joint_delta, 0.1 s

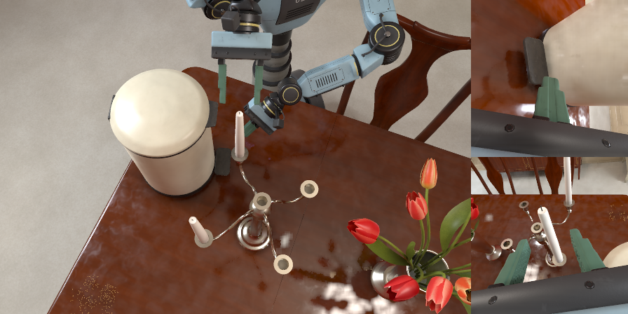R joints -2 141 31 106 -83 68 -112, 460 -354 550, 74 -35 -58, -43 -90 0, 55. L joints 83 -10 -108 87 -139 23 -85, 346 -300 113, 14 -83 -55, -64 -50 58, 0. Torso joints 225. Camera 817 -517 1190, -35 15 -92, 39 92 0

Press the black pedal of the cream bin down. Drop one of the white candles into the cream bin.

R498510513465520513471500 L508501502505507502500501 T481
